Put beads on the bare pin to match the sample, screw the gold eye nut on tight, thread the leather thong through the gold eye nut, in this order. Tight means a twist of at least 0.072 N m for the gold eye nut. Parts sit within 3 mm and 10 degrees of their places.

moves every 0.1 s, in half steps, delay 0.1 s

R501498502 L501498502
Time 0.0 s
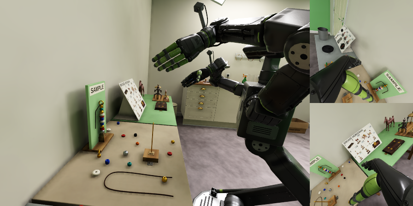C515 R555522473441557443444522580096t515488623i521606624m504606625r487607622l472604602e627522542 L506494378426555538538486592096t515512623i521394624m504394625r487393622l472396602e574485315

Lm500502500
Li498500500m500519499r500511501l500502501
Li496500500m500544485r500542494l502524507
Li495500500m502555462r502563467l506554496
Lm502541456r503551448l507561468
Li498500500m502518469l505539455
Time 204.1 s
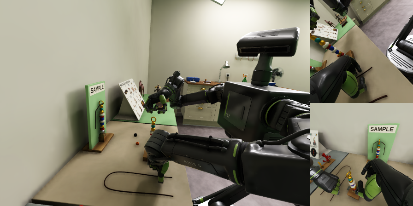C515 R502555401500577436400500500009t517529607i518565608m506543574r490540566l479539560e542561494 L511598357500600500495500400006t517469607i518437608m507457574r490460566l479461560e558527284

L504518512500498500500t501495500i501505500
L501512506
L502508504i500505500
Lt500498500i500505500
hold
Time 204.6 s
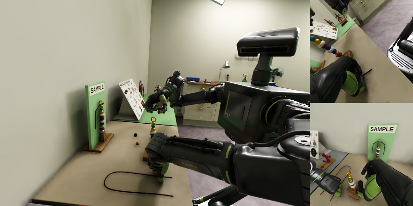C515 R503554401500577436400500500009t517529607i518565608m506543574r490540566l479539560e542561494 L511601360500600500496500400000t518464606i518442607m507457574r490460566l479461560e556529286

Lt500499500i501504501
Lt499504500i500504501
Li500504501
Lt500504500i500504500
Li500504500
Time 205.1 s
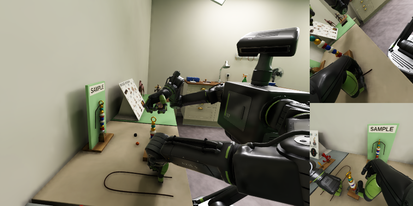C515 R502555401500577436400500500009t517529607i518565608m506543574r490540566l479539560e542561494 L511601360500600501496501400000t517466606i519448607m507457574r490460566l479461560e556529286

hold
Li500503500
Lt500498500i500500501r500500499
Lt500495499i500502499m500500497r500500497l500500498
Lt501493498i501504498
Lt501493498m500500497r500500497l501500497
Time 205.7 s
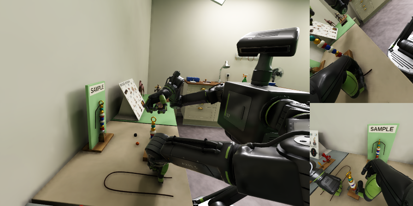C515 R502555401500577436400500500009t517529607i518565608m506543574r490540566l479539560e542561494 L511602360500600500496500400000t517465605i520451606m507457574r490460565l479461559e556529286

Li501505498m500500497r500500497
Lm500500497r500500497l501499497
Lm500500497r500500497
L504502500m500500497r500500497l500500498
L506496499m500500497l500500498
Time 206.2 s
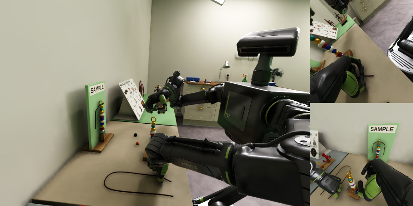C515 R502555401500577436400500500009t517529607i518565608m506543574r490540566l479539560e542561494 L511602360500600500496500400000t518464606i522452606m507457569r490460561l479460555e556529286

L504484498t500493497i498505497m500500497r500499497l500500498
L502470499m500500497l500499498e504482498
L501454502500498500500m500499498e505476497
L499446503499494498500i499506496m500499498r500499499l500499499e507474496
L497448504500486496500m500499499l500499499e504474500
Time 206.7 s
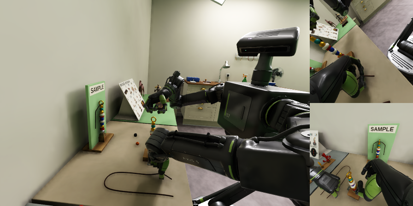C515 R502555401500577436400500500009t517529607i518565608m506543574r490540566l479539560e542561494 L511596359500600500496500400000t518464606i522452607m507456564r490459557l479460552e557526285

L494456506500478491500m500499499r499499499
L491462509501470488500t501493497r499499499l500499499
L490466510502466487500
L491468509502464487500r500499499
L491468509502464487500
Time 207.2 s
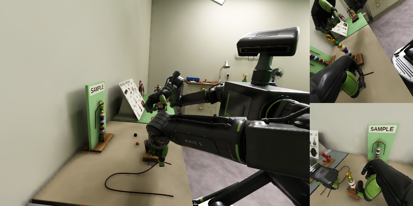C515 R502555401500577436400500500009t517529607i518565608m506543574r490540566l479539560e542561494 L510585361509600502518500402000t517464606i520451607m507455563r490458556l478458551e559520285

L491468509505464488500e507474501
L491468509505464488500
L491468509505464488500
L491468509506466490500
L491470509508464489500
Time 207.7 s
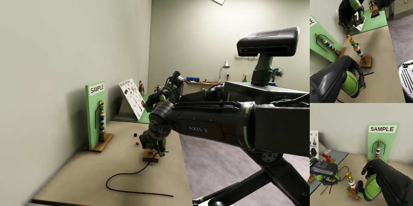C515 R502555401500577436400500500009t517529607i518565608m506543574r490540566l479539560e542561494 L507577364518598510549500413000t517464606i520451607m507455563r490457556l478458551e560514285

L491468509508464489500
L492468507509464491500
L492470507509464491500e513470502
L493468508511464492500e511474503
L494468510511466492500e512486496
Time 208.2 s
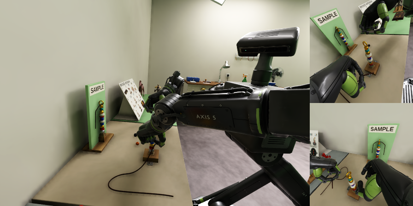C515 R502555401500577436400500500009t517529607i518565608m506543574r490540566l479539560e542561494 L505569366522594525575500434000t517464606i520451607m507455563r490457556l478458551e563508285

L495468507511464492500e512490496
L495468507512464493500e512494493
L493470508512464496500e513498491
L494470510512464496500e510494497
L497472511513464495500e509490500
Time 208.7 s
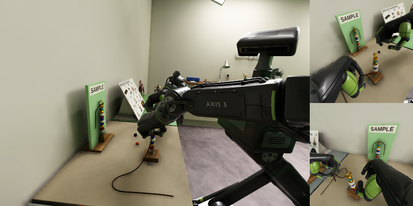C515 R502555401500577436400500500009t517529607i518565608m506543574r490540566l479539560e542561494 L502561369516590541592501462000t517463606i520451607m507455563r490457556l478458551e567505284

L498474513513464495500e507490501
L501482518512466496500e499494503
L503490523512468498500e494498506
L503496521511476499500e490500507
L503498514506484499500
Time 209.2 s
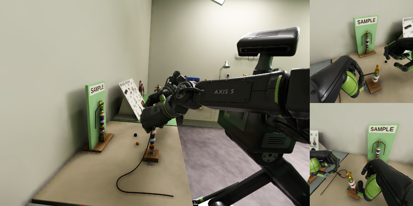C515 R502555401500577436400500500009t517529607i518565608m506543574r490540566l479539560e542561494 L501556373504584555600500493000t517463606i520451607m507455563r490457556l478458551e568503284

hold
hold
L501498502
hold
hold
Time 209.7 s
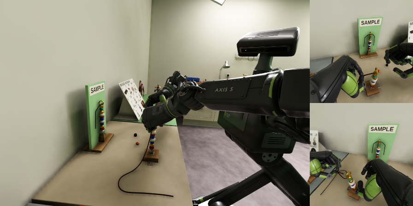C515 R502555401500577436400500500009t517529607i518565608m506543574r490540566l479539560e542561494 L501556375500582557600500500000t517463606i520451607m507455563r490457556l478458551e567503285

hold
hold
R503496496 L500500500
R503496489 L496504502
R506494481 L495508507
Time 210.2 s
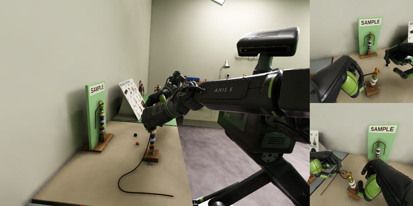C515 R502554400500577436400500500009t517529607i518565608m506543574r490540566l479539560e541561493 L500556375500582557600500500000t517463606i520451607m507455563r490457556l478458551e567503285

R506494478 L493508513
R506494481 L495502521501498502500
R504496486 L501498527
R503496494 L506496531
L508494532
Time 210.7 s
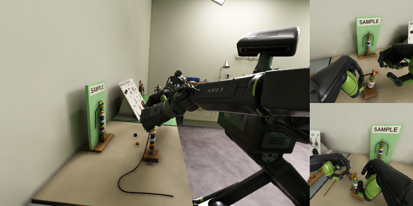C515 R503554395500577436400500500009t517529607i518565608m506543574r490540566l479539560e539560489 L499557379499582557600500501000t517463606i520451607m507455563r490457556l478458551e563503287

L507494526
L505496518e492490514
R503498501
hold
hold
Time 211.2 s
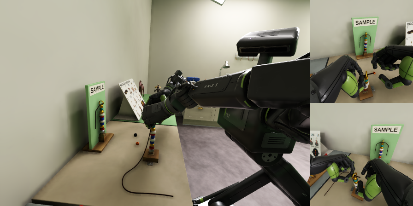C515 R503553395500577436400500500009t517529607i518565608m506543574r490540566l479539560e538560488 L500557384499582557600500501000t517463606i520451607m507455563r490457556l478458551e560501291

hold
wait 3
R501502497
R497504495
R494508489
R493512488t500505500i500495500
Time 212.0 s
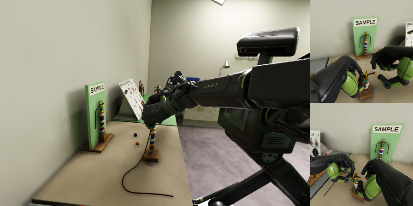C515 R503554394500577436400500500009t517529607i518565608m506543574r490540566l479539560e538561488 L500557384499582557600500501000t517463606i520451607m507455563r490457556l478458551e560501291

R494512489
R496506493i501494500
Ri501494500
Ri501494500
Rt500501500i500494500
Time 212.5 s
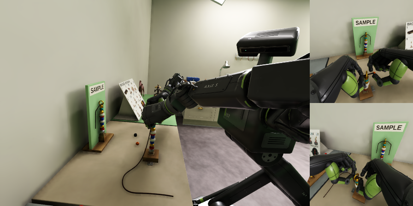C515 R501557392500577436400500500001t517534607i519557609m506543574r490540566l479539560e538562486 L500557384499582557600500501000t517463606i520451607m507455563r490457556l478458551e560501291

Rt500503500i500494499
hold
Rt500504499i501495498m500500501
Ri501495498
Rt500504499
Rt500505500
Rt500502499i500498499
Rt501504497i501495497m500500498r500500499l500500499
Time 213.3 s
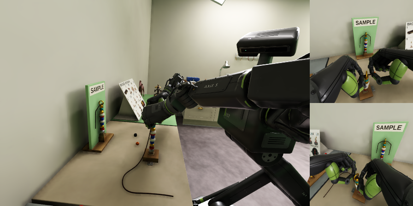C515 R501557392500577436400500500000t517538608i519551609m506543574r490540566l479539560e538562486 L500557384499582557600500501000t517463606i520451607m507455563r490457556l478458551e560501291

Rt501507495i502493495m500500497r500500497l500500497
Ri502493495m500500497
Ri500493495m500500497r500500497l501500497
Ri497494496m500500497r500500497l501501498
Rm500500497l501501498
Rm500500497r500500497l500500498 L502498499t501497498i500500498m500500502r500501502l500501501
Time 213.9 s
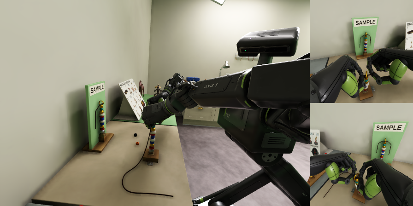C515 R501557392500577436400500500000t518538607i521550608m506543570r490540562l479540556e538562486 L500557384499582557600500501000t517463606i520451607m507455563r490457556l478458551e560501291

Rm500500497l500500498 L502496495t500505501i498488500m500501505r500502506l501502505
R502504504m500500497r500501497l500500498 L501494490t500511500i498484500m500503508r500503507l500501506
R501510506m500500497l500501498 L501490486t500510500i498483501m500501508r500501507l501502507
R500522509r500501498l500501498 L502482478t500508500i499489500
R499534510m500501498r500501498 L501472468i499494500m499499504r500499503
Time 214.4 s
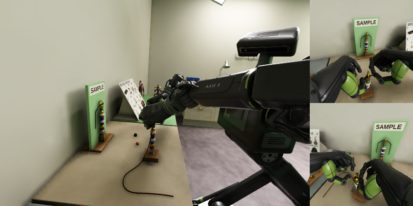C515 R501558393500577436400500500000t518538607i521550608m506543565r490541558l479540553e539563487 L500556382499582557600500501010t517472606i518436607m507457570r490460563l478460557e562501290

R498544513l500501499 L501460461r500500502
R499550514m500501499r499501499 L500450459
R499560514m500501499r499502499e531526524 L500444459
R499566512e533528523 L501440461
R501570511e535532518 L501438461
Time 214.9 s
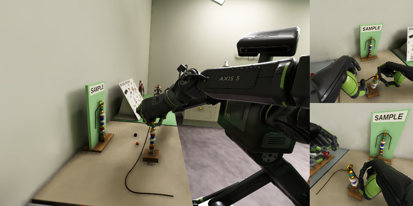C515 R501571396500577436400500500000t518538607i521550608m506545563r490542556l478542551e545569492 L500545372499582558600500501017t517475607i517430607m506456574r490460566l479461559e571501283

R499570512e535530518 L499440460
R501568518 L500442462
R500562525 L500448466
R501554536497500499500 L501460477
R502544549 L501474486
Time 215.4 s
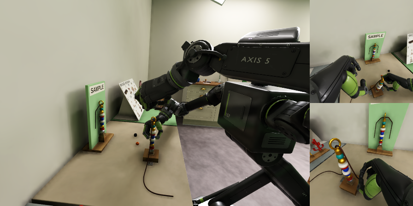C515 R501589400500577436400500500000t518538607i521550608m506545563r490543556l478542551e555577498 L500530362500582558600500500017t517475607i517430607m506456574r490460566l479461559e578501279

R501532561 L503488494
R502522567
R502516567
R501512561 L501498502
R501508547
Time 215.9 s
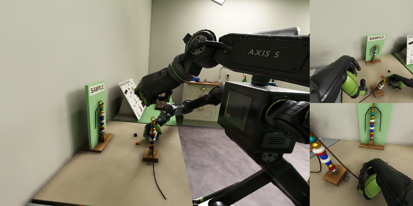C515 R501598415500576436400500499000t518538607i521550608m506545563r490543556l478542551e566574510 L500527359500582558600500500017t517475607i517430607m506456574r490460566l479461559e579501279

R503504530
R502502512
hold
hold
hold
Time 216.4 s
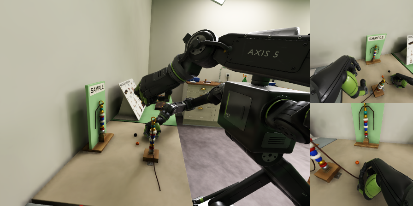C515 R501600423500576436400500499000t518538607i521550608m506545563r490543556l478542551e570571515 L500527360500582558600500500017t517475607i517430607m506456574r490460566l479461559e578501279

R503498501
hold
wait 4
R501496502t500506497i499495496m500500501r500500501
R502494504t500498500i498503498m500499505r500500503l500500502
R501488506t500490501i498515500m500501507r500498507l501498504
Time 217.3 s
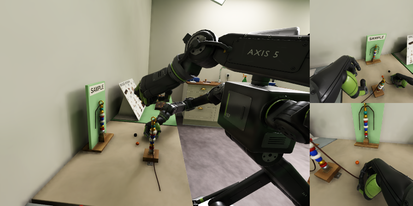C515 R501600423500577436400500499000t517538607i520550608m506545563r490543556l478542551e571571515 L500527360500582558600500500017t517475607i517430607m506456574r490460566l479461559e578501279

R502482508t500488500i498516500m500499509r500498508l501497507e498484508
R501470515t500488501i498516501e499474514
R502456524i499508500m500499504r500499503l500499504
R501442536t500497499i499503500m500500502r500500502
R504434546
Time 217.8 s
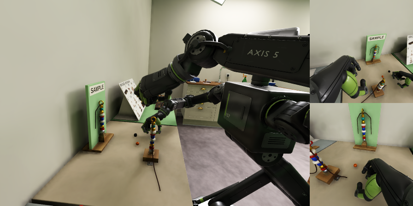C515 R501592427500577436400500500017t517524608i517570608m506544573r490540565l478539559e571566518 L500527360500582558600500500017t517475607i517430607m506456574r490460566l479461559e578501279

R504434550t500500499r500500501
R503440548
R501454536
R501470522
R501486511
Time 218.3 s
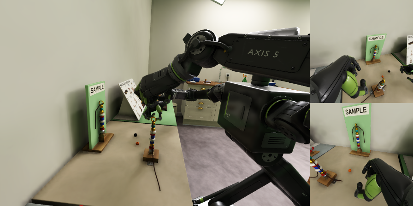C515 R501578438500576436400500500017t517524606i517570608m506544574r490540566l478539559e576554525 L500527360500582558600500500017t517475607i517430607m506456574r490460566l479461559e578501279

hold
hold
R502498499
hold
hold
hold
R501498497
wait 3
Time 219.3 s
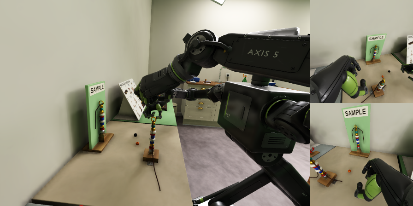C515 R500577439500576436400500500017t517524606i517570608m506544574r490540566l478539559e576553526 L500527360500582558600500500017t517475607i517430607m506456574r490460566l479461559e578501279

hold
hold
hold
hold
hold
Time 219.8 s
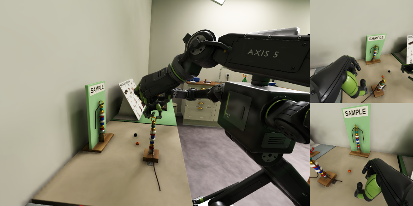C515 R500577439500576436400500500017t517524606i517570608m506544574r490540566l478539559e576553526 L500527360500582558600500500017t517475607i517430607m506456574r490460566l479461559e578501279

hold
hold
hold
hold
hold
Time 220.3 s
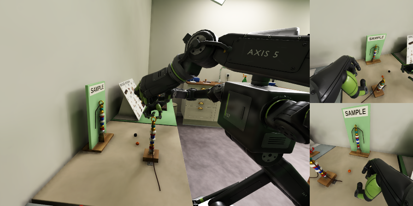C515 R500577439500576436400500500017t517524606i517570608m506544574r490540566l478539559e576553526 L500527360500582558600500500017t517475607i517430607m506456574r490460566l479461559e578501279

done
